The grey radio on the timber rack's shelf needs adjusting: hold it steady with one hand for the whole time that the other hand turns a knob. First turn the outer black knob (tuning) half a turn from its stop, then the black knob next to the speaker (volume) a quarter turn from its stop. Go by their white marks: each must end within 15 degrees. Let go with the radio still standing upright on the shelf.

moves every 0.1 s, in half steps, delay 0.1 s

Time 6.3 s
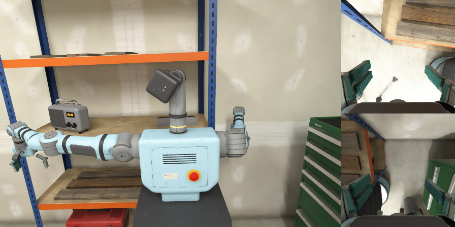C515 R604638547500600500600500498120e586600493 L322623474494597523599502514120e379578436

L496476523513488499500e501514511
L498472526513490499500e501508515
L499468528513488499500e503504519
L501464527513488499500e503500521
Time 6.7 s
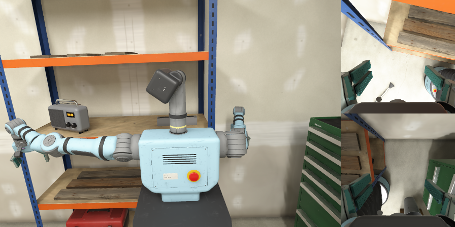C515 R604638547500600500600500498120e586600493 L321617479493594533597499523120e379579439

L501460527514488497500e503496521
L502458524514490497500e504490520
L503454521512490498500e503486519
L504454516511490499500e504484516
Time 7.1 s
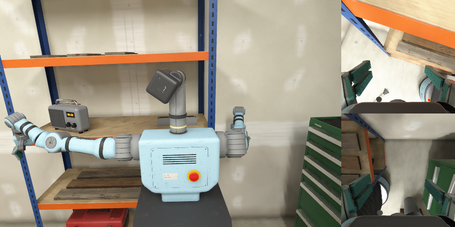C515 R604638547500600500600500498120e586600493 L322607484492590542595494531120e380577444

L503456514510490497500e504484516
L503458510511490496500e504480511
L503462505510492497500
L502466504508494498500
